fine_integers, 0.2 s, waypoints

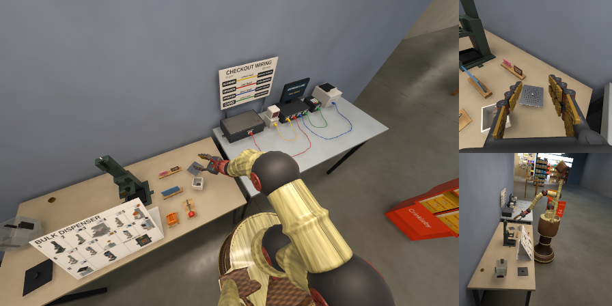R 585 204 907, 65 57 -50, 72 -67 18, 62. Base. Camera 44 172 1716, 56 -17 -81, -29 -96 0
58474,20429,90722,-22587,-11241,-14107,6155,0,0,0

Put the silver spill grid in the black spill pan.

58493,20125,88117,-22676,-11160,-14119,6156,0,0,0
